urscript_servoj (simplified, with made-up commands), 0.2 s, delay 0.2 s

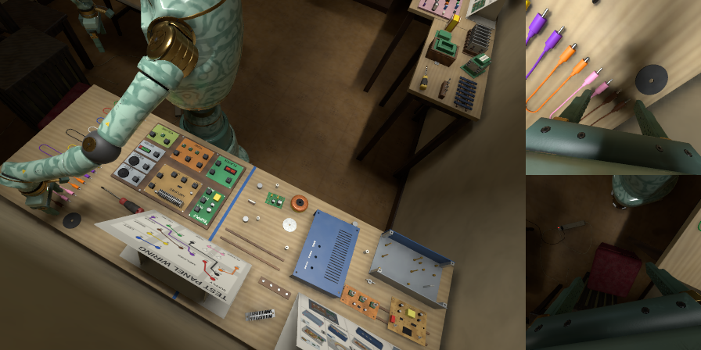R joints 56 62 -75 110 95 -93 75, 394 -313 130, 0 1 -100, 0 100 1, 110. L joints 57 36 -66 46 91 -81 28, 543 399 40, 3 0 -100, 5 100 0, 76. Torso joints 398. Base. Camera -17 867 1034, -17 -42 -89, -98 19 10
right: servoj([0.9813, 1.0855, -1.3099, 1.9216, 1.6554, -1.6183, 1.3160])
right: rq_move(0)
left: servoj([1.0029, 0.6326, -1.1570, 0.7978, 1.5961, -1.4130, 0.4802])
left: rq_move(79)
set_torso([0.398])
set_base([0.000, 0.000, 0.0000])

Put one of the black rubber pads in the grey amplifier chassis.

right: servoj([0.9812, 1.0850, -1.3099, 1.9197, 1.6556, -1.6184, 1.3149])
left: servoj([0.9164, 0.8031, -1.1222, 0.9216, 1.5881, -1.3368, 0.8091])
set_base([0.000, 0.000, -0.0001])
